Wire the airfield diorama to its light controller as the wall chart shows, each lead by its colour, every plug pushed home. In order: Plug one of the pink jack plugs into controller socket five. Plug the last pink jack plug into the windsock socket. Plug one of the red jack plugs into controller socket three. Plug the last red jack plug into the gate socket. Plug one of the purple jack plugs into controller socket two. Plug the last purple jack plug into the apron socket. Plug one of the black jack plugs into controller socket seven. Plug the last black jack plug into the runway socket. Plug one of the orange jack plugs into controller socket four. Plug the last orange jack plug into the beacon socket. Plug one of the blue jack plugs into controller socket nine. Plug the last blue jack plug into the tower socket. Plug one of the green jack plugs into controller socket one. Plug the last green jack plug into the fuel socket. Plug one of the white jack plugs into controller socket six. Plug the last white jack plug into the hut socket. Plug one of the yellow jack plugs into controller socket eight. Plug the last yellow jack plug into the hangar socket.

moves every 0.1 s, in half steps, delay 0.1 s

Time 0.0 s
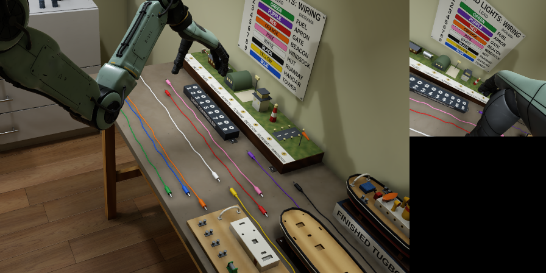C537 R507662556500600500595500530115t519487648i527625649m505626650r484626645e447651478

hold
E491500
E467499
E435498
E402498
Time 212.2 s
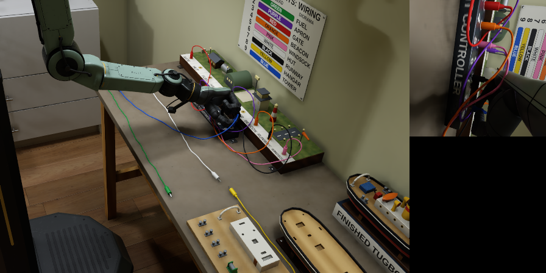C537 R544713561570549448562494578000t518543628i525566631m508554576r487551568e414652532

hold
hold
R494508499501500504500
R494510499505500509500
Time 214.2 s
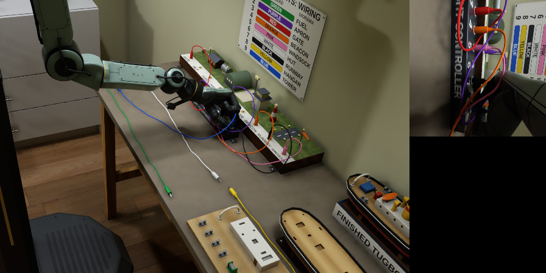C537 R543716562565559453562493578000t516543628i525566632m508554576r487551568e414652531

R496498497t507513494i503487491m500499503r500499502
R498494498t506502498i501500496m500499507r500497507
R498494498t504495501i499508499m500497510r500498508
R500488498498500502500t504493501i499510499m500500510r500499507
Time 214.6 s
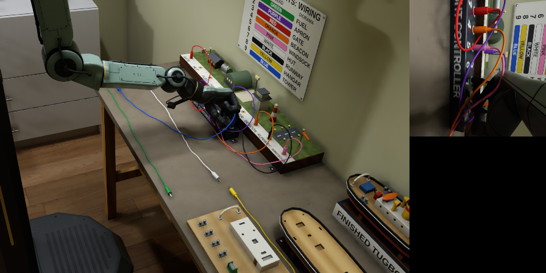C537 R543715562564560453562494578000t520543628i525568631m508553580r487549572e413652531

R504482499t502493501i499509500m500500504r500500506
R506482499497500504500t500497500i499504500m500500503
R507486497495500503500m500500502
Ri500499500
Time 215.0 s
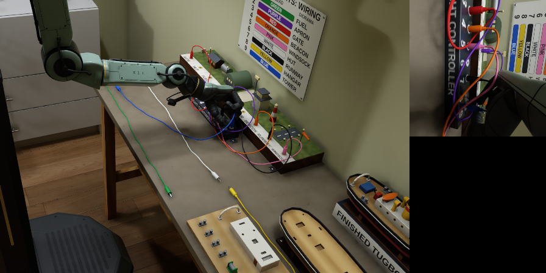C537 R543712561564560452562497578009t523536628i524577630m508552587r487549579e414652531

R500498500i500499500
hold
hold
Rt500501500i500499500
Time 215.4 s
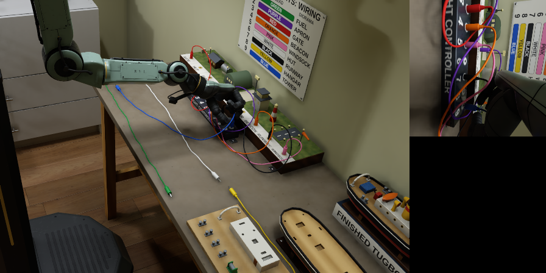C537 R544711561563560451563498578008t522537628i523576630m508552589r487549579e414652531

Rt500504500i500495500
R498500500500500502500
Ri501495500
Ri501495500
Rt500501500i501495500
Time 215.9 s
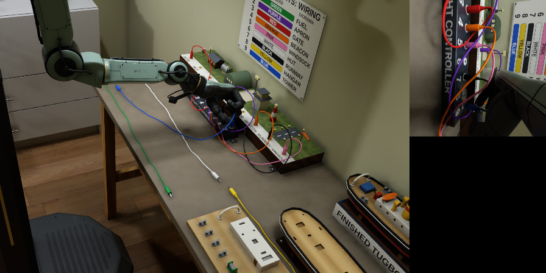C537 R543711561563560451563499578002t522540628i524571631m508552589r487549579e414652531

Rt500502500i500495500
Rt500504500i500495500
Rt500504500i499500500
R500504500t500502499i500497498
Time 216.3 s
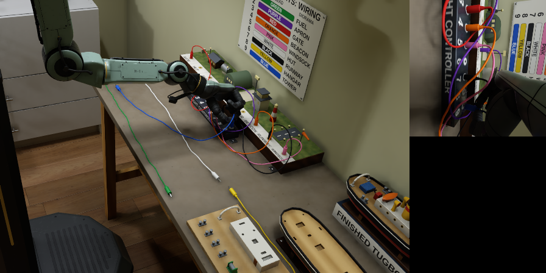C537 R543711561563560451563499578000t522542629i525566631m508552589r487549579e414652531

R498508500t501508496i502491495m500500497r500500497
R498512500t502514493i503485492m500500496
R496516499t503518490i504482489r500500496
R495518495m500500496r500500497
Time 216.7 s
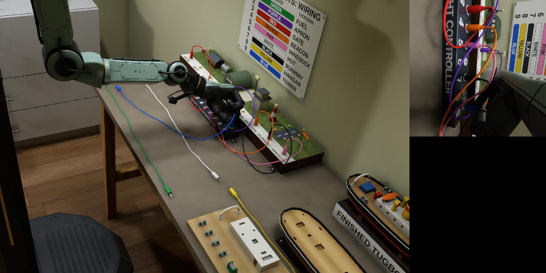C537 R543711561563560451562498578000t520543628i525566630m508552586r487549576e414652531

R495520493m500500496r500500497
R497522491500500502500i504483490m500500496r500500497
R499522492m500500496r500501497
R501516494
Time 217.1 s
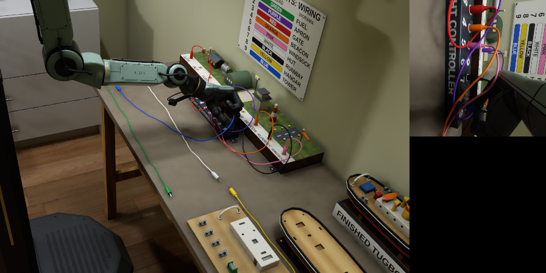C537 R544713561563560452562497578000t520543628i525565630m508552581r487549573e414652531

R501516496m500500496r500501497
R498518498
R496518499m500501497r500501497
hold
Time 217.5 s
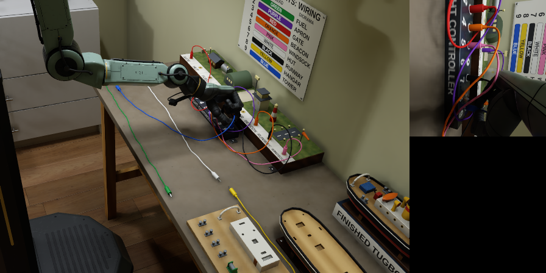C537 R544713561563560451562497578000t520543628i525565630m508553577r487550569e415652532

R495518495
Rm500501499r500501499
hold
hold
R495514495t504517491i503484491m500500501
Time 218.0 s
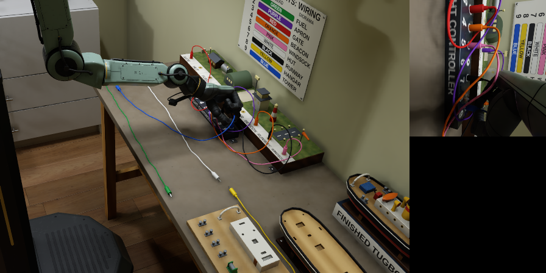C537 R544713561563560452562497578000t520543628i525565630m508554575r487552568e415652532

R495508495t504508495i502493495m500499505r500498504
R492504497t503497500i500506499m500499507r500497509
R488496500t502491500i498512500m500498510r500499509
R482484509500500502500t502490501i498513501m500500507r500499507
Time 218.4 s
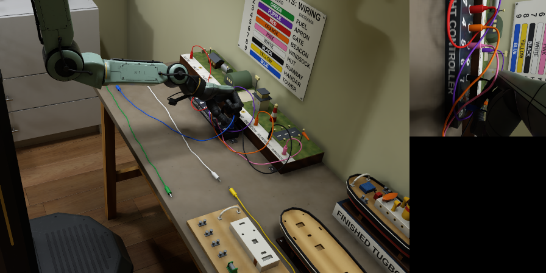C537 R542713561563561451563498578001t522541628i525571630m508553583r487549575e413652531

R479470517504500503500i498509501m500500507r500499505
R472452522509500510500t500498500i499503500r500499503
R459442526513500516500i500499500
R439452538518502523500
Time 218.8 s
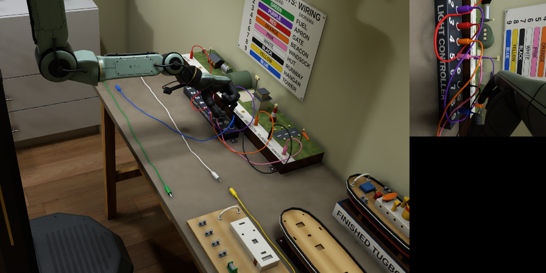C537 R535703566558568455563498578012t523535629i523579631m508553589r487548580e408652529

R419472549520504526500
R410488556518504523500
R406500555517506521500
R403502557517506519500
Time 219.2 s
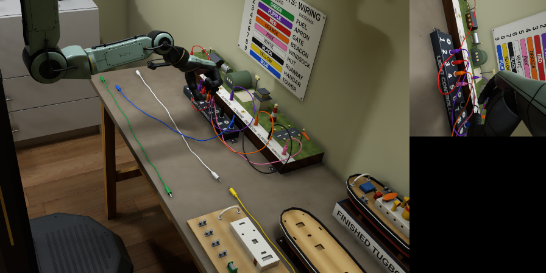C537 R518700576546581463565498576011t522535628i523578631m508553589r487548580e404652526

R401504557517504517500
R402504555515504517500
R403504557515504519500
R403506557515506519500
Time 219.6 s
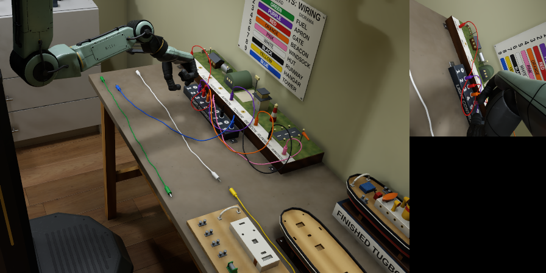C537 R493701591532591473568497573011t522535628i523578631m508553589r487548580e398651518

R403506557515506517500
R401508557515504517500
R401510557515504517500
R401512557515504517500
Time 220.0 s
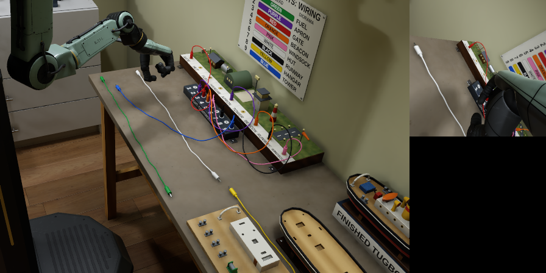C537 R474702602522596481571497571011t522535628i523578631m508553589r487548580e399650514

R403516557517504517500
R405522557517504517500
R406526555516504515500
R415528549514502514500
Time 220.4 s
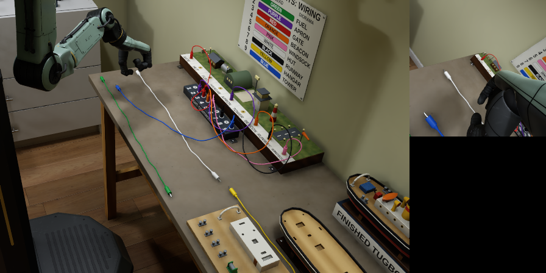C537 R449707617511599494574496567011t522535628i523578631m508553589r487548580e405651512

R428530543512502512500
R444528533509502510500
R455524525507502507500
R470518519507500507500
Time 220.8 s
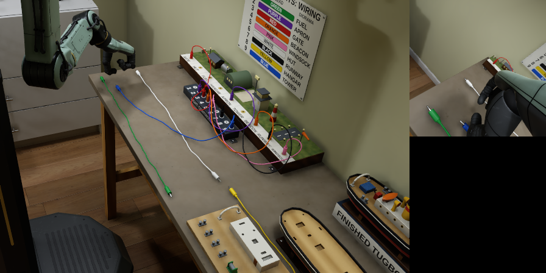C537 R437712624505600500575497566011t522535628i523578631m508553589r487548580e407651514

R482512513
R491508505502500502500
hold
hold
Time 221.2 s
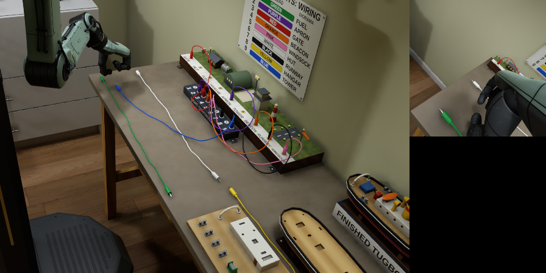C537 R433715626502600502575497566011t522535628i523578631m508553589r487548580e408651516

hold
R512496480500506500500i500499500
R523494457500514500500t500503499i500497499m500500499r500500499
R533496439500520500500t500501500i500499500m499500500r500500499
R538498429500522500500t500502500i500498499
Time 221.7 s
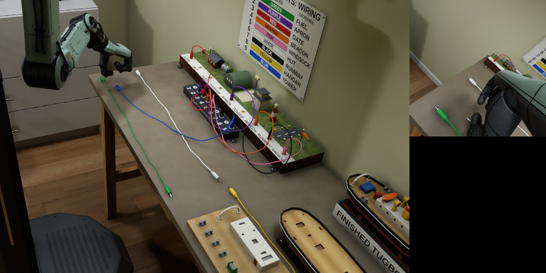C537 R436714620502600502580497561009t522536628i523576630m508553589r487548579e407650510

R533502437500520500500t500504499i501496498m500500497r500500498
R526506452500516498500t500500501i500500501m500500501r500500501
R520508467498510498500i500501501m500500501
R512506480498506500500
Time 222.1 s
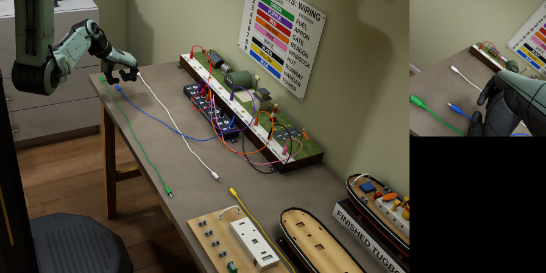C537 R443714608502600503587497550006t523538628i524574629m508552587r487548578e405649503

R506502491t500499500
hold
hold
hold
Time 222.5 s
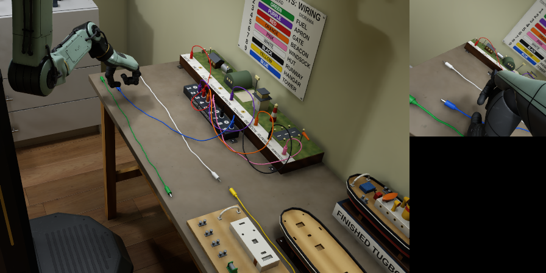C537 R444715605502600502588497548009t522536629i524576631m508552589r487548580e404648501

R494510513
R485520528500498498500
R479528539500496498500
R477536543500496500500
